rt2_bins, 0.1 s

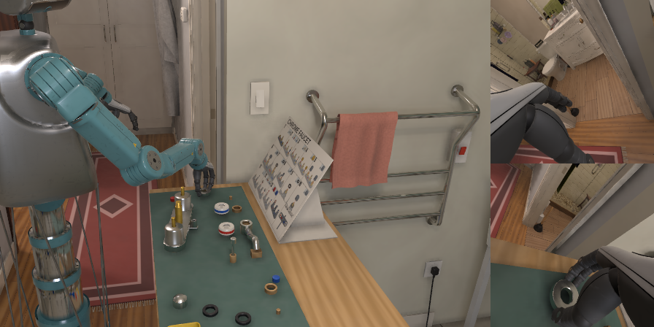R 522 -40 28, 0 0 -100, 85 53 0, 43, tips 15 15 124, 24 72 126, 7 74 125. L 372 336 162, 0 0 -100, -98 -20 0, 96, tips 15 12 123, 21 -106 124, 4 -106 125. Base. Camera -210 -1383 780, 52 76 -39, 83 -55 2

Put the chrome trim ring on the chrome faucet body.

0 120 120 138 128 128 127 179 128 128 128 128 128 128 128 128 128 128 128 128 128 128 128 0 128 128 128 128 128 128 128 128 128 128 128 128
